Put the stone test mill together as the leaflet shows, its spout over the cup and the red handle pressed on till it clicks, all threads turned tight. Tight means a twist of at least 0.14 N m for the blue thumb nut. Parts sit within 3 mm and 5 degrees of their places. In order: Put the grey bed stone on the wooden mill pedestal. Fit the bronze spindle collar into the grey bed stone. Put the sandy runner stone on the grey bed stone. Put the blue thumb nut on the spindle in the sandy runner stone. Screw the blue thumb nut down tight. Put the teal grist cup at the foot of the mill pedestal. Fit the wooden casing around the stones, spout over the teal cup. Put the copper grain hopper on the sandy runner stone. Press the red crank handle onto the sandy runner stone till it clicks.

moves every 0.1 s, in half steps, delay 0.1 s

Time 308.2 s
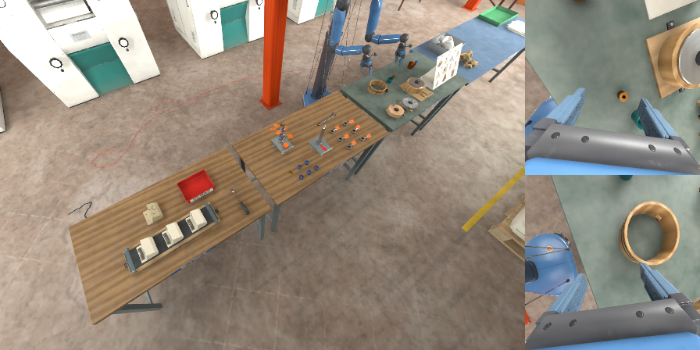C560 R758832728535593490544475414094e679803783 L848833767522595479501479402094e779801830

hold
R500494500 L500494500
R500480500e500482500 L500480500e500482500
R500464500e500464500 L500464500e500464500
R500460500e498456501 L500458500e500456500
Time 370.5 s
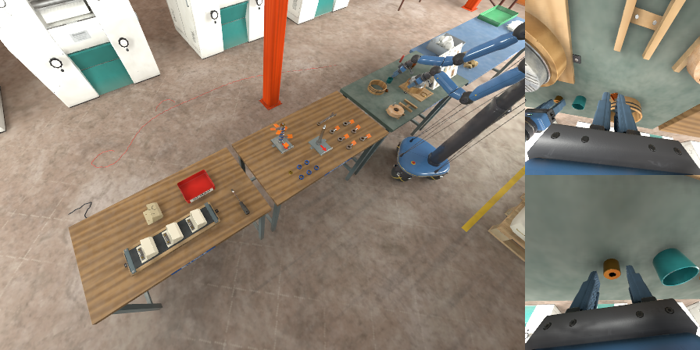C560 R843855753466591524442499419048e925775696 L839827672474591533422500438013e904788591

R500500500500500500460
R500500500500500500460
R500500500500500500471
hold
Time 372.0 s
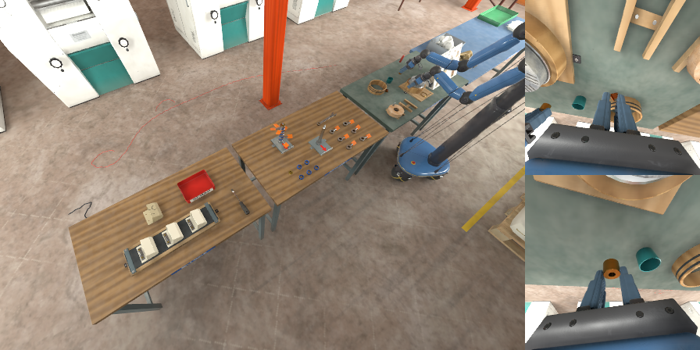C560 R852837743464590522446499416028e938784687 L839827672474591533422500438013e904788591

R553436437500490500500
R554442435500492500500
R555446433499492498500
R557452429499490498500
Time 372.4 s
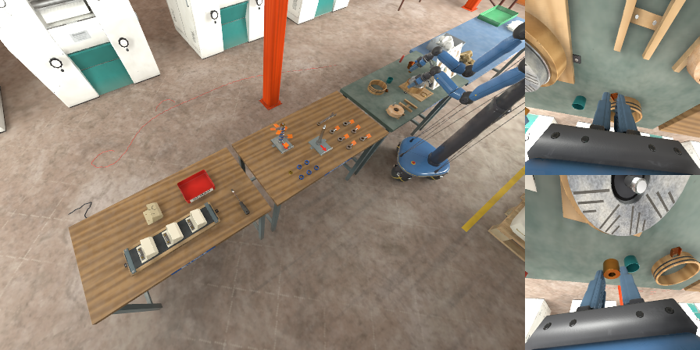C560 R863823729462590520452500412028e950790678 L839827672474591533422500438013e904788591

R557458426500490500500
R557472429500492500500
R550486436500492500500
R534506458
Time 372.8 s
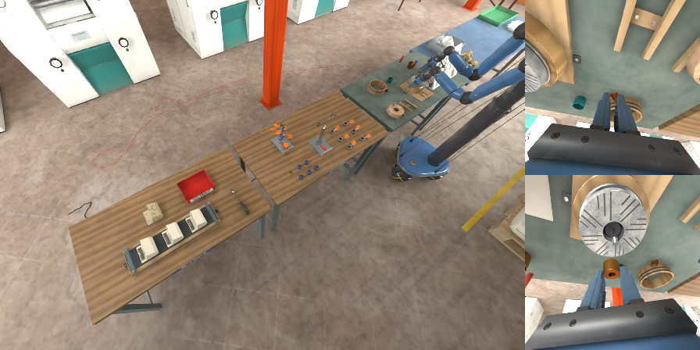C560 R876815714461590518458500409028e962793669 L839827672474591533422500438013e904788591

R518520477499496498500
R506516491 L500500500
R500506497500500500500
R500500500
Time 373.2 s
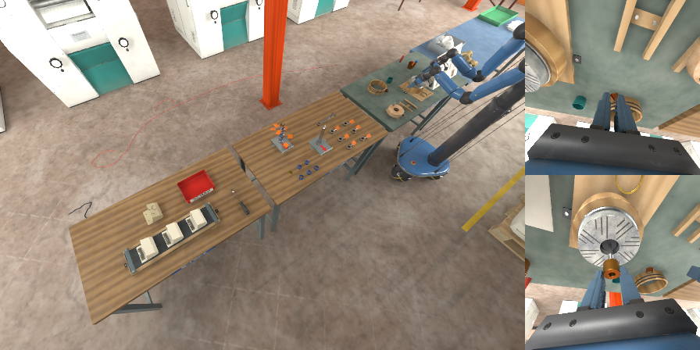C560 R880818709461591516460500408028e969793666 L839827672474591533422500438013e904788591

hold
hold
hold
hold
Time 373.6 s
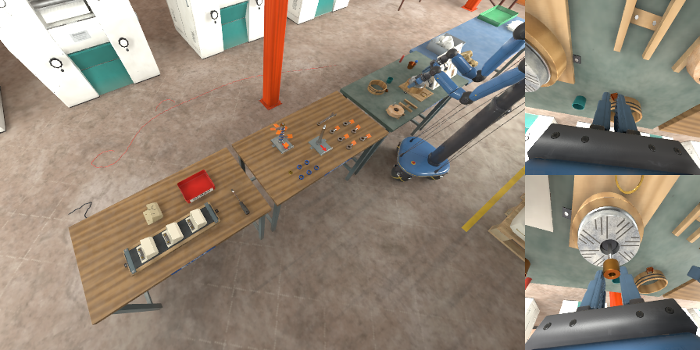C560 R880818709461591517460500408028e969793665 L839827672474591533422500438013e904788591

R500498500
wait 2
R500504497
R499510498499500498500
R499516498
R500520500
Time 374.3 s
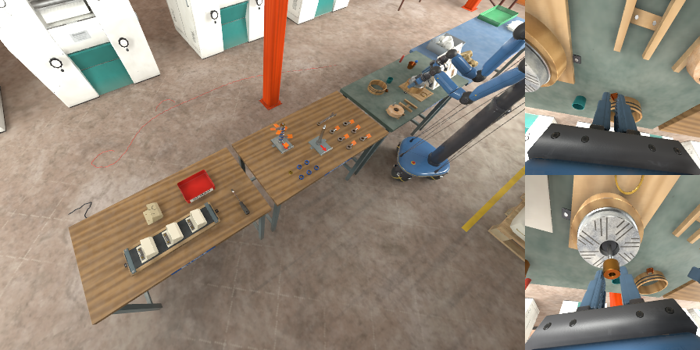C560 R879819709462591516460500408028e969793665 L839827672474591533422500438013e904788591

R500530500
R502538499
R502540499
R502538499
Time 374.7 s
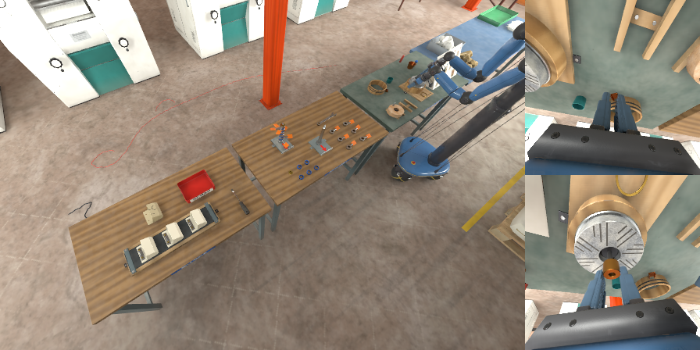C560 R879827709462591516460500408028e971793664 L839827672474591533422500438013e904788591

R502530499
R500520500
R500510500
hold
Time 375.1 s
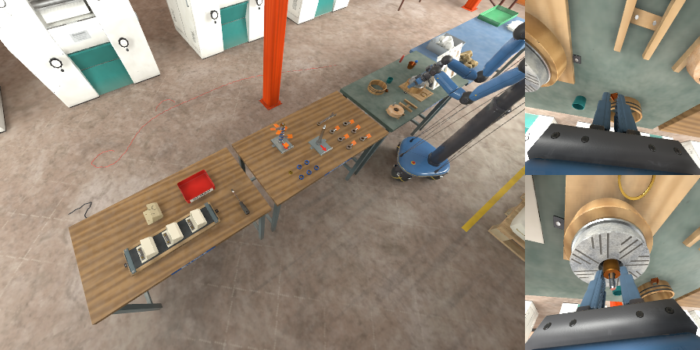C560 R879833709462591516460500408028e972793664 L839827672474591533422500438013e904788591

hold
R502500499500500500513
hold
hold
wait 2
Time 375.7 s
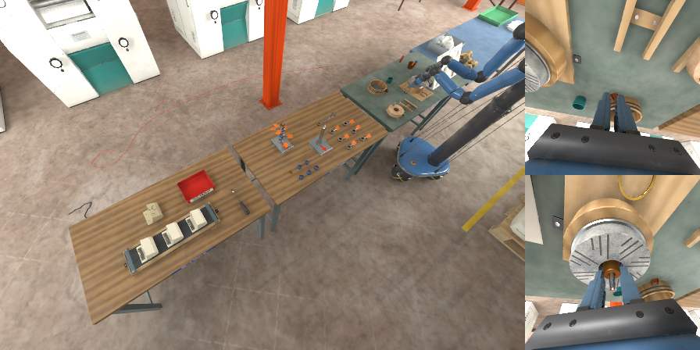C560 R879833709462591516460499408035e972793664 L839827672474591533422500438013e904788591

hold
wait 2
R510474497500502500500 L483502473496490495496
R521448495499504498500 L463508443491482492500
R524436505496508495500 L450512422488476487500
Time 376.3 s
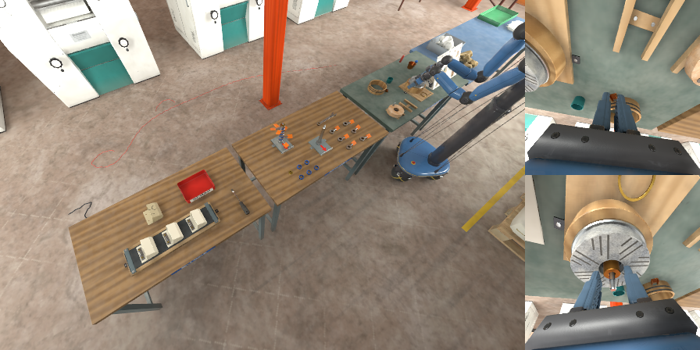C560 R880831709462591516459499409041e973793664 L838827670474591531424500435013e903788591

R521434522496514491500 L447518410488472484500
R509444553493518488500 L446518406487470482500
R495460581493520488500 L446518406485470483500
R483480599492520489500 L444516410485470483500
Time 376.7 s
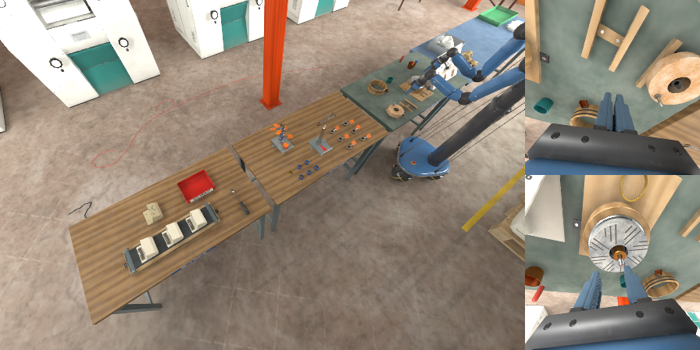C560 R885818714469594516451499413041e967793667 L827830651480596518438502421008e898787589

R477494604491522487500 L442518411487470482500
R475502605491522487500 L440526415489470481500
R479510603492522489500 L442534424490470483500
R492518600492522489500 L455540442492474486500
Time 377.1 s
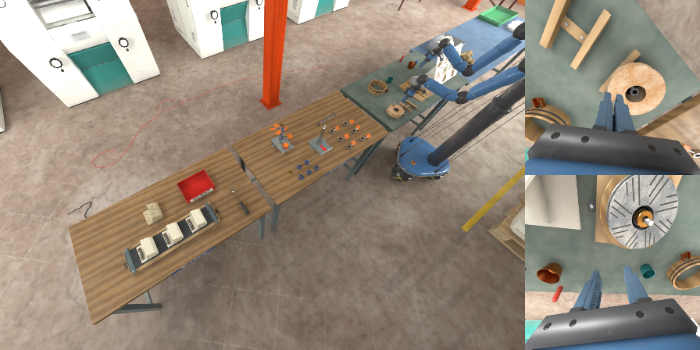C560 R880816736480597514437498422041e949789682 L814835631491599506458501409008e888784588

R507522601492522489500 L470540462493482488500
R529524598493522490500 L487524482495490494500
R549524593491522492500
R561524589490522490500
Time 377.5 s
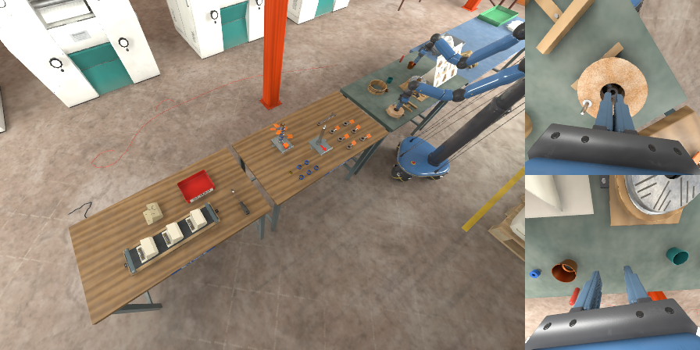C560 R881820758490599509425499434041e940782697 L806843622501600500472500404008e879779588

R560520585490520490500
R548516576491518492500
R533512562494516495500
R516508535498508497500
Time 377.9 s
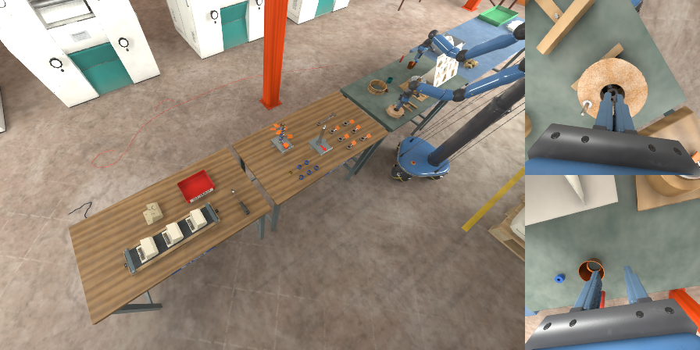C560 R894825777498600501416499446041e939774711 L807843622500600500472500404008e879780588

L499500498
hold
hold
hold
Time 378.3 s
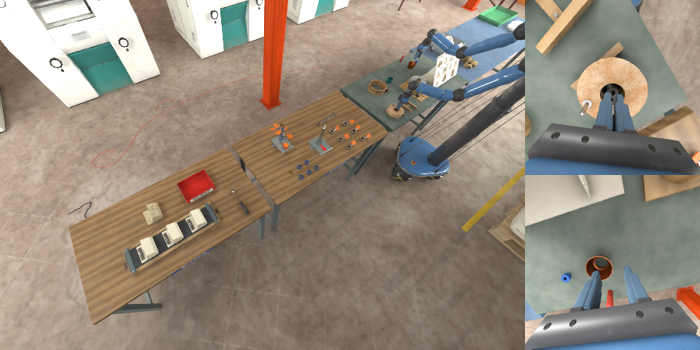C560 R896826782500600500414500449041e939772714 L806843622500600500472500404008e879780588

hold
R498500501
hold
R498500501
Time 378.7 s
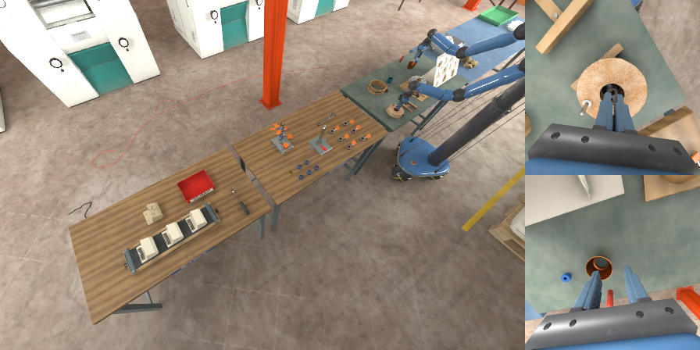C560 R896826782500600500414500449041e939772714 L807843622500600500472500404008e879780588

R500500500
hold
hold
L501518502
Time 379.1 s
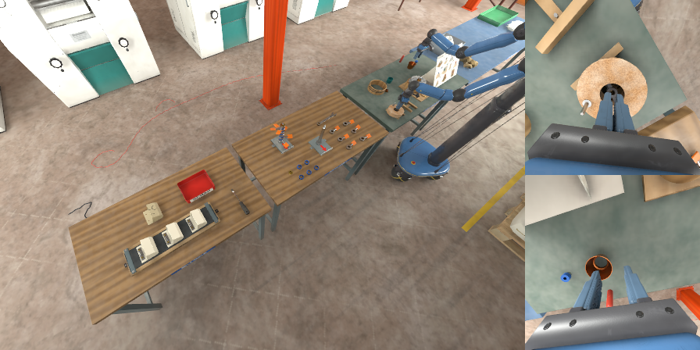C560 R895826782500600500414500449041e939772714 L807843622500600500472500404008e879780588

L501534502500498500519
L500532500
L500522500
L502512499
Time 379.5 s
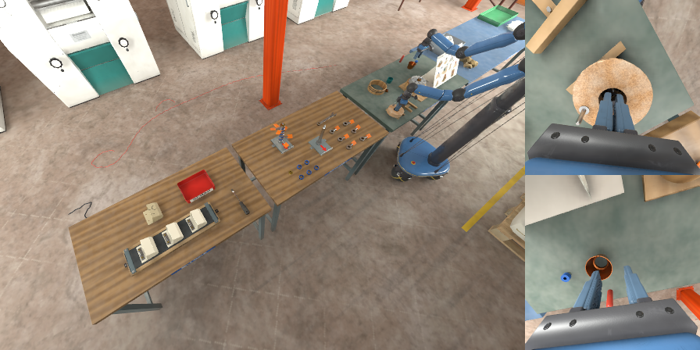C560 R895826782500600500414500449041e939772714 L807849622500600500473500404008e878779589

hold
hold
hold
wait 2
L504476502500504500500
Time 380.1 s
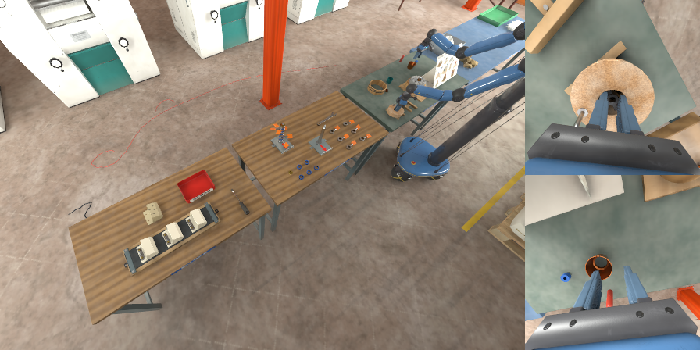C560 R895826782500600500414500449041e939772714 L807850622500600500473500404020e878779589

L509452508500506500500
L518434531501514502500
L538436552501522502500
L551440569501526502500
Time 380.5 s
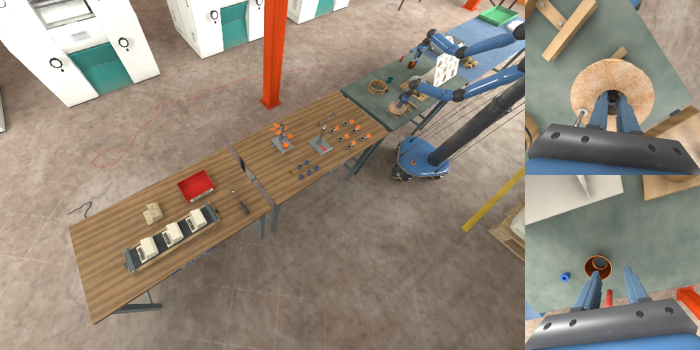C560 R895826782500600500414500449041e939772714 L810842626500600500465500406020e881780589

L555444579500528500500
L556448583500530500500
L554452584501530502500
L550454585501528502500
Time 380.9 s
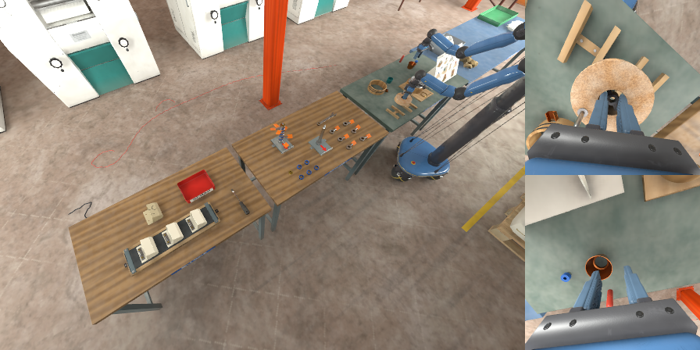C560 R895826782500600500414500449041e939772714 L822832643500600500446500416020e885781595

L548456589500528500500
L547458592500530500500
L544460594503530500500
L545464591502528499500
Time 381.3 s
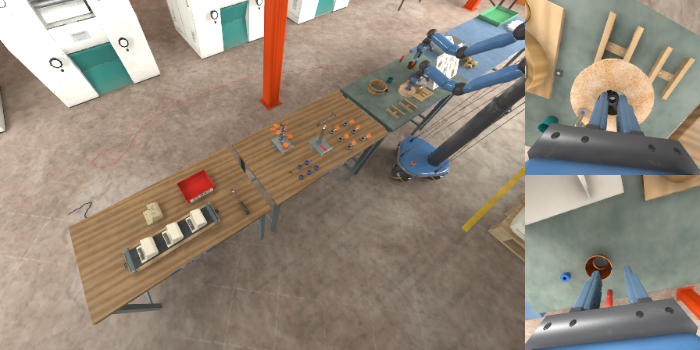C560 R895826782500600500414500449041e939772714 L832825663500600500428500430020e887778604

L547464592500528500500
L554464587501528502500
L560464582501530502500
L570466575500530500500
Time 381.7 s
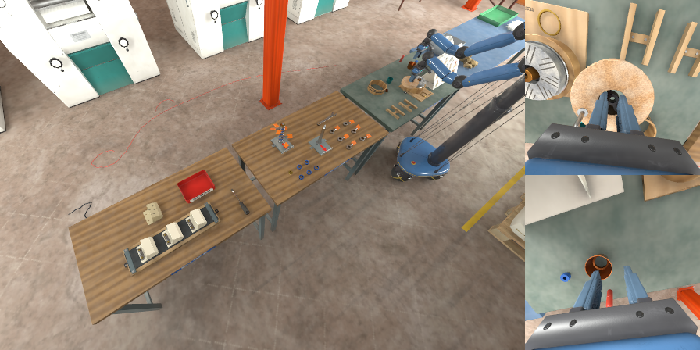C560 R895827782500600500414500449041e939772714 L843819683500600500415500448020e888771616

L575464569502528499500
L582464561502528499500
L587468555500528500500
L591474550501528502500
